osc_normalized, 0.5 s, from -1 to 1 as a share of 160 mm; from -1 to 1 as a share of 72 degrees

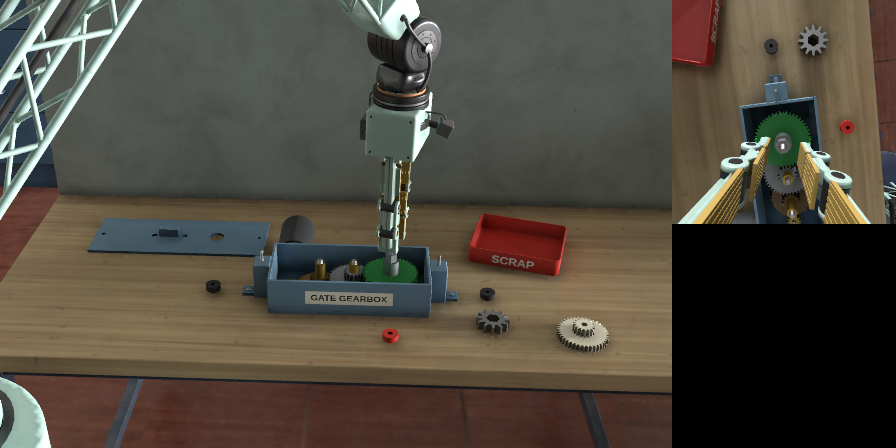R 549 -568 134, 0 2 -100, -97 26 1, 41. Base. Camera -731 -521 884, 87 3 -50, 4 -100 1

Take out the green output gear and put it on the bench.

[0.000, 0.000, -0.291, -0.001, -0.003, -0.001, 0.54, 0.000, 0.000, 0.000]
